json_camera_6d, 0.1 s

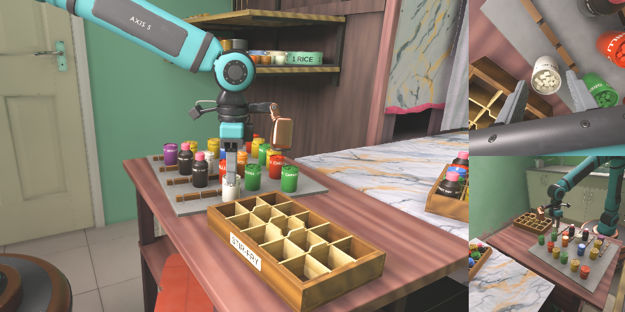R -6 38 762, -2 95 30, 4 -30 95, 54. Camera 347, 2 -95 -31
{"arm": {"position": [-0.006, 0.038, 0.762], "rotation": [-0.999, -0.032, 0.035, 0.043, -0.304, 0.952], "gripper": 0.054}}

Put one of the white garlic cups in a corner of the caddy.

{"arm": {"position": [-0.006, 0.047, 0.765], "rotation": [-0.999, -0.030, 0.037, 0.044, -0.304, 0.952], "gripper": 0.054}}
